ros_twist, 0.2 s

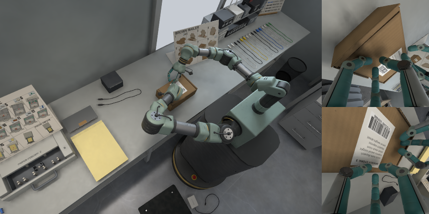R 541 88 106, -16 51 -85, 11 86 49, 21, tips 0 -18 146, 16 9 147, -16 9 147. L 449 153 101, 28 -41 -87, 95 -1 31, 21, tips 0 19 147, 14 -9 146, -17 -10 147. Base. Camera 36 756 1190, 31 -38 -87, -61 -78 12

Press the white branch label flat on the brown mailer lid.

right_twist: {linear: {x: -0.079, y: -0.002, z: 0.002}, angular: {x: -0.02, y: -0.20, z: -0.03}}
right_gripper: {position: 0.031}
right_thumb: {thumb_x: 0.000, thumb_y: 0.000, thumb_z: 0.000}
right_index: {index_x: 0.000, index_y: 0.000, index_z: 0.000}
right_middle: {middle_x: 0.000, middle_y: 0.000, middle_z: 0.000}
left_twist: {linear: {x: -0.001, y: -0.002, z: 0.001}, angular: {x: 0.00, y: 0.00, z: 0.00}}
left_gripper: {position: 0.023}
left_thumb: {thumb_x: 0.000, thumb_y: 0.000, thumb_z: 0.000}
left_index: {index_x: 0.008, index_y: -0.002, index_z: -0.002}
left_middle: {middle_x: 0.000, middle_y: 0.000, middle_z: 0.000}
cmd_vel: {linear: {x: 0.002, y: -0.001}, angular: {z: 0.00}}
